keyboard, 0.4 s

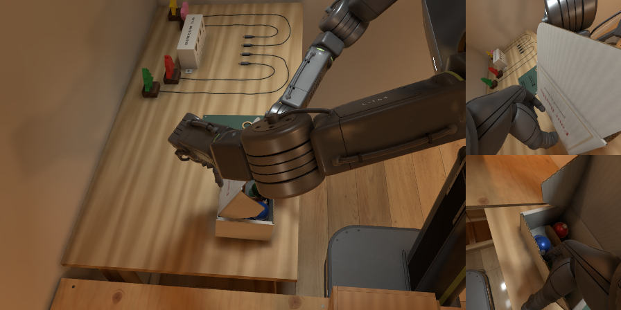R 27 916 616, 34 94 3, -86 33 -40, 55, tips 12 -7 104, 12 86 105, 5 36 60, -8 34 55, -18 33 50. L -103 796 575, 9 96 -27, -6 -26 -96, 25, tips 12 -13 104, 12 -66 105, 5 -37 62, -8 -34 56, -18 -33 50. Base. Camera 983, -8 78 62, 100 10 0

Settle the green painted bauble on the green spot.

R> a1 f2 s2 middle 0 0 2 L> x1
